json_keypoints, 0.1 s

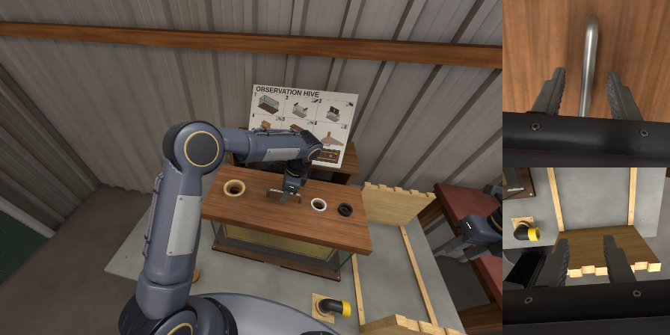R 361 -450 401, 0 0 -100, -1 -100 0, 36. L 492 0 339, -1 15 -99, 100 0 -1, 44. Base. Camera 52 17 891, 69 17 -71, 23 -97 0
{"right": {"points": [361.4, -450.0, 520.9, 361.7, -422.0, 400.9, 361.1, -477.8, 400.9]}, "left": {"points": [492.2, -17.4, 457.8, 523.4, 0.2, 338.9, 459.7, 0.5, 339.3]}, "base": [0.0, 0.0, 0.000]}

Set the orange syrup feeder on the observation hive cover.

{"right": {"points": [361.2, -449.7, 521.2, 361.5, -421.7, 401.2, 360.9, -477.6, 401.2]}, "left": {"points": [491.9, -17.6, 482.1, 523.2, -0.1, 363.3, 459.6, 0.2, 363.6]}, "base": [-0.1, 0.1, 0.000]}
